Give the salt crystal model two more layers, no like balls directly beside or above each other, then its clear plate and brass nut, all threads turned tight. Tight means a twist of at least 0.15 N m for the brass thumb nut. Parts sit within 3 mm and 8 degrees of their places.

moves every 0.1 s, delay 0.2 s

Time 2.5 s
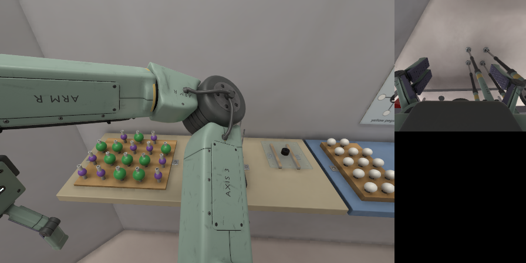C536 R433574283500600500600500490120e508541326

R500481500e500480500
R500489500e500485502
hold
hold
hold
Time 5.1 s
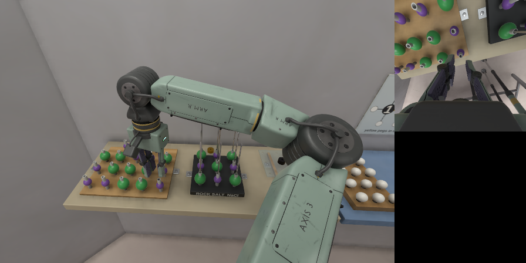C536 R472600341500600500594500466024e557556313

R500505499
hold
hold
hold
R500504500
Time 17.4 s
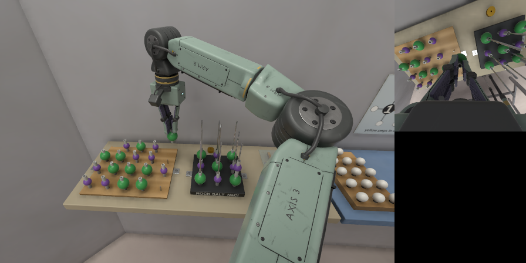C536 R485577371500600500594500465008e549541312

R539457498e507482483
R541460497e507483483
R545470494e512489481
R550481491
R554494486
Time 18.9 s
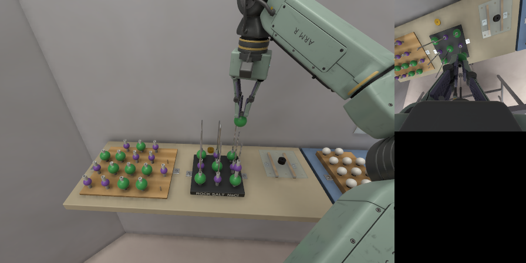C536 R532559358500600500594500465008e570539287

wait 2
R500505500
R501510500
R501515500
R501519500
R500527499
R500534499
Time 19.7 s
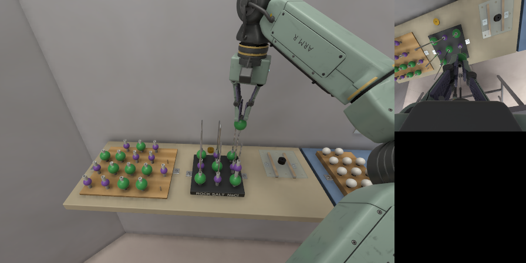C536 R532563358500600500594500465008e572541286

R500540500e511517496
R501543500e511518496
R500538500
R500531500
R500521500
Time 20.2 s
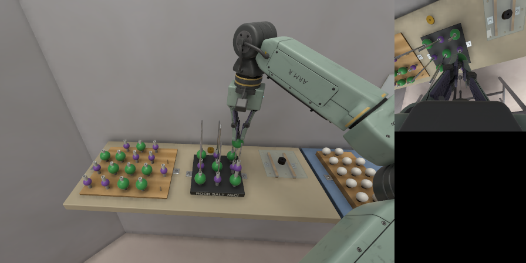C536 R532582358500600500594500465008e578551284

R500514500
R500507500
R500504500500500500522
hold
hold
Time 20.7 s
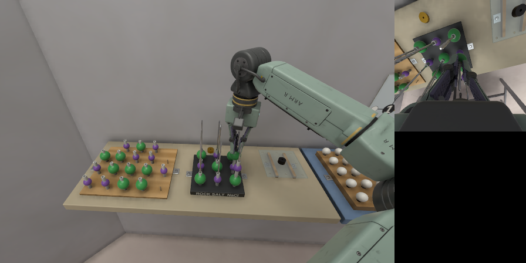C536 R532591358500600500594500465008e579554284

hold
hold
hold
hold
hold
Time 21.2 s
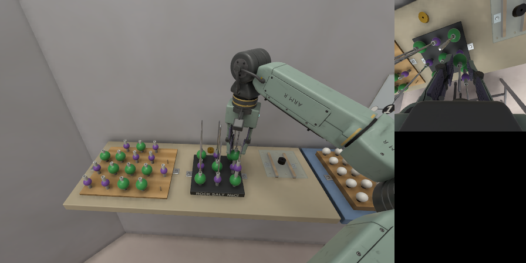C536 R532591358500600500594500465030e579554284

R500494500500500500494
R500486500
R500475499
R500466500
R499457500
R497451500
R489454499
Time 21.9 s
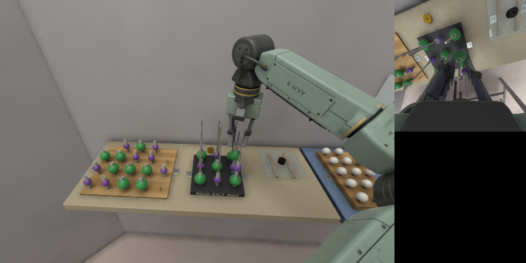C536 R532580358500600500594500465024e576548285

R480462500
R468477499
R460491499e483486513
R453503499e483490514
R447510499
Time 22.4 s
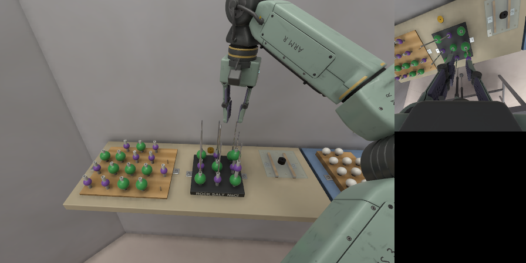C536 R522562357500600500594500465024e568538290

R447518498
R450524498
R455531499
R457535499
R460538499
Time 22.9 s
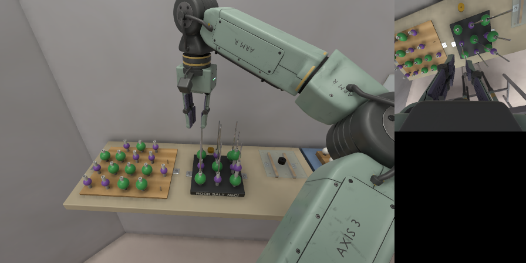C536 R496569357501600500594499465024e559537300

R462541499e488518523
R467542499e490526525
R471542499e491525522
R480538500
R489532500
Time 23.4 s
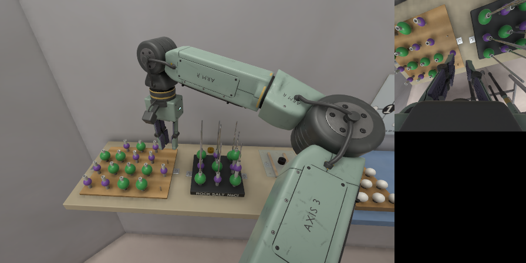C536 R477590356501600500594499465024e553547312

R497522500
R500514500
R500507500
R500504500
R500502500
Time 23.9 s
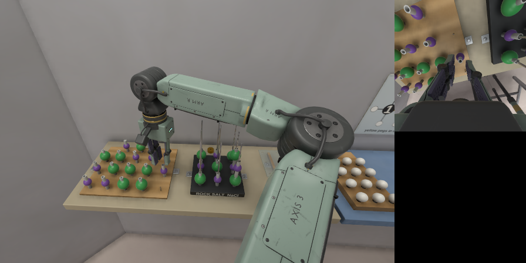C536 R473603356500600500594500465024e553551314

hold
hold
hold
R500504500
R500508500
R501510500
